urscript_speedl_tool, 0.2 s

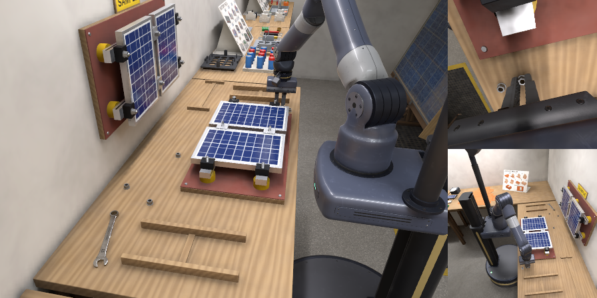R 221 590 1290, -1 100 1, -99 -1 13, 12. Base. Camera 604, 0 52 86, 100 -1 0

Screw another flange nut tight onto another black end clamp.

speedl(in_tool([0.003, 0.004, -0.022, 0.00, 0.01, -0.15]), a=5)
rq_move(255)
set_base([0.000, 0.000, 0.00])
